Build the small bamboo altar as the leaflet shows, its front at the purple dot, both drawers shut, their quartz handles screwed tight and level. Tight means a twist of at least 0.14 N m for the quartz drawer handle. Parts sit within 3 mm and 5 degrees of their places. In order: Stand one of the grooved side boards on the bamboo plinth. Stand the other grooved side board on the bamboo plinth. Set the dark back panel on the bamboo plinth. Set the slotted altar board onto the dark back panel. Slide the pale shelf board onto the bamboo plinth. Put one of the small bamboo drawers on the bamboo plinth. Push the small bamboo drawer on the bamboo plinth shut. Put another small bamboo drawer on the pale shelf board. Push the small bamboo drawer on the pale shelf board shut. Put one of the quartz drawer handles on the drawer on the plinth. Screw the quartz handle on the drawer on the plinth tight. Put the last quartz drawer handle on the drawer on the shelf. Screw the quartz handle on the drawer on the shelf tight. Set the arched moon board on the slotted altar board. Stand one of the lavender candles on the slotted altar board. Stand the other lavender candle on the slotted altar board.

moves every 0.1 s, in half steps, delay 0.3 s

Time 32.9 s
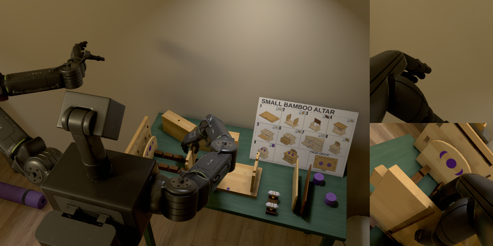C545 R491812514500600500402500519020t512523605i518555606m503556606r489558602l477559592e518738445 L406683531552543574570528435081t513510603i518411604m503411605r489410602l476412586e330672456

Rt500505500i500494500m500494500r500495500l500495500
Rt501500500i500499500m500495500r500495500l500495500
Rm500495500r500495500l500495500
Rt501506498i500495498m500500499r500492500l500492500
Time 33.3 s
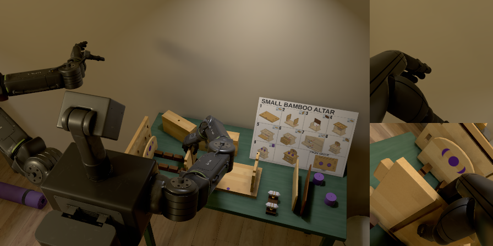C545 R491812514500600500402500519010t512527605i518550606m503550605r489552602l477553592e518739445 L406683531552543574570528435081t513510603i518411604m503411605r489410602l476412586e330672456

Rt501513497i500493498m501500499
Rt501517495i499491498m501499499r501495500
R501488497t501515495m500498499r501497499
R501476496i499492497r501496498
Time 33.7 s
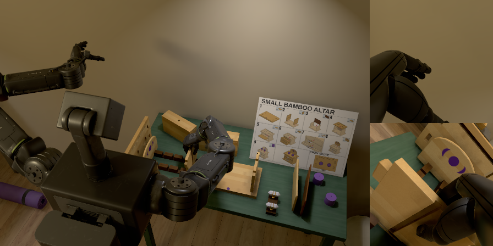C545 R491812514500600500402500519009t513526605i518548606m503547605r489545602l476546592e518739445 L406683531552543574570528435081t513510603i518411604m503411605r489410602l476412586e330672456

R501454497l501499500
R503438495503500501500r501497499
R508436485513496506500
R514446472525492513500
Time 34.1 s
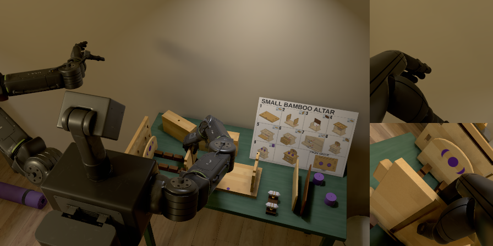C545 R491809514500600500402500519008t513527605i517548606m503547605r489544603l477544592e521737444 L406683532552543574570528435081t513510603i518411604m503411605r489410602l476412586e330672456

R524454463543490516500
R529456461557492513500t499513496i500490497
R532458462568498508500
R531464465573504499500
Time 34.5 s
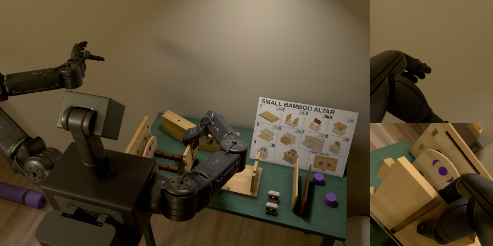C545 R492800512496599510401494516007t513528605i517549606m503547605r490544603l477543592e534733436 L406683531552543574570528435081t513510603i518411604m503411605r489410602l476412586e330672456

R529472467573508493500
R526480471573512487500
R525492473572514481500
R523500474570516477500
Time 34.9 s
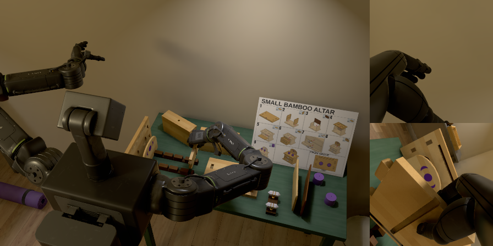C545 R498793507494584554401487511008t513527605i518548606m503547605r490544603l477543592e549735417 L407683531552543574570528435081t513510603i518411604m503411605r489410602l476412586e330672456

R520510470569516473500
R519518469569516472500
R519530467567514468500
R519538467565514466500
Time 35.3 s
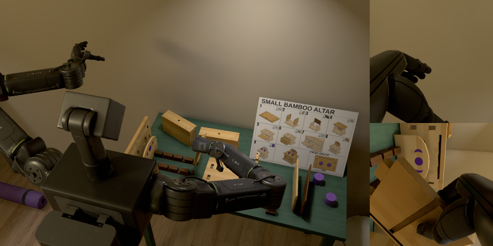C545 R503791504508558581401493515008t513527605i518548606m503547605r490544603l477543592e553737404 L406683531552543574570528435081t513510603i518411604m503411605r489410602l476412586e330672456

R517544467560512466500
R515546470555510468500
R511550475540506474500t498514496m501499500r500497498
R507550483526504483500
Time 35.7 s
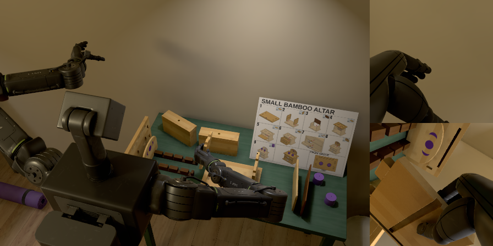C545 R507796499523518596403505523007t513527605i518548606m503547605r490544603l477543592e550745398 L407683531552543574570528435081t513510603i518411604m503411605r489410602l476412586e330672456

R503544491
R500536494
R499520496502500499500
hold
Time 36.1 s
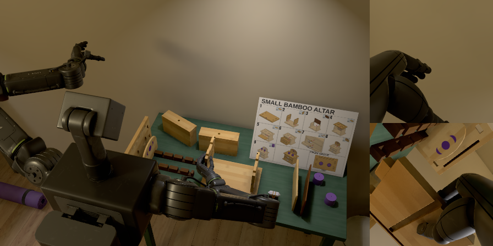C545 R509804496527491596405512528008t513527605i518548606m504547605r489544602l477543592e545753399 L407683531552543574570528435081t513510603i518411604m503411605r489410602l476412586e331672456

hold
hold
hold
R502500499496500499500
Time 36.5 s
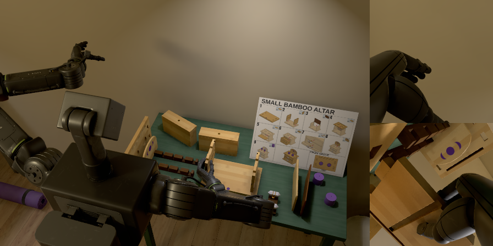C545 R509807495527490596405513528008t513527605i518548606m504547605r489544602l477543592e544754400 L406683531552543574570528435081t513510603i518411604m503411605r489410602l476412586e331672456

R502500499491500499500
R502500499487500498500
R501502497487500498500
R501506497
R501510497496500499500
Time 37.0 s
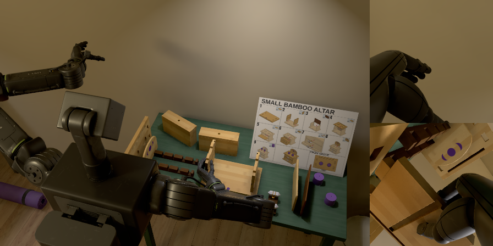C545 R509808496527494596405514528008t513527605i518548606m504547605r489544602l477543592e545753399 L406683531552543574570528435081t513510603i518411604m503411605r489410602l476412586e331672456

R499512498
R499512498
R499512498t497514495l501500499
R499512498
